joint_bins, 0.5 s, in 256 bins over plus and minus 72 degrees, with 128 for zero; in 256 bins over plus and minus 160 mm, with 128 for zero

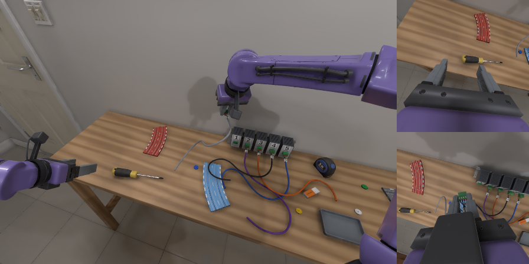R joints 148 38 37 98 -48 -70 69, 592 -252 1065, 43 -5 -90, -15 -99 -2, 19. L joints 93 77 87 119 63 54 4, 560 251 963, 62 -34 -70, -48 -88 0, 70. Torso joints 693. Base. Camera 130 -22 1417, 72 -20 -67, -27 -96 0

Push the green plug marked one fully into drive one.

117 117 108 141 90 154 176 0 128 128 128 128 128 128 128 191 129 128 128 128
